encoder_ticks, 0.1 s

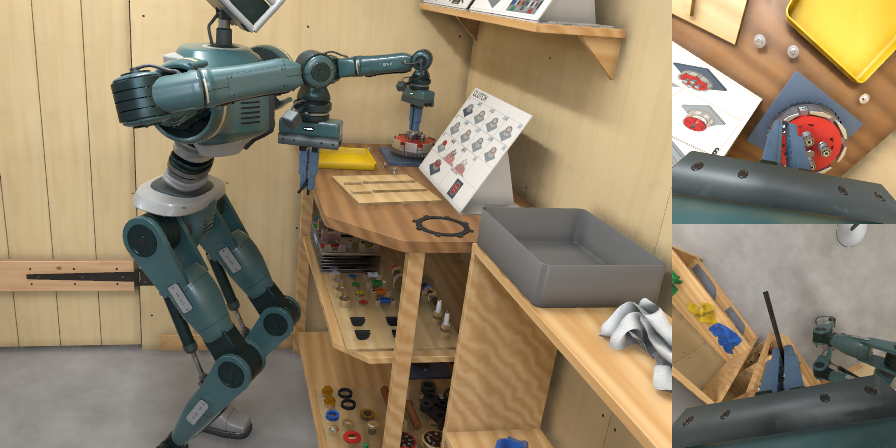R joints 128 74 -111 112 -75 101 -60, 382 -356 1027, 0 0 -100, -99 -13 0, 4. L joints 85 80 -73 77 -94 101 43, 413 572 965, 0 0 -100, -73 69 0, 8. Torso joints 342. Base. Camera 758 -1472 1388, -25 90 -35, 95 30 7
3500,2885,785,3323,1196,3192,1370,4,3013,2961,1216,2919,984,3201,2532,8,342,0,0,2048

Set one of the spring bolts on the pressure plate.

3500,2885,785,3323,1196,3192,1370,0,3013,2947,1232,2873,969,3212,2788,0,342,0,0,2048
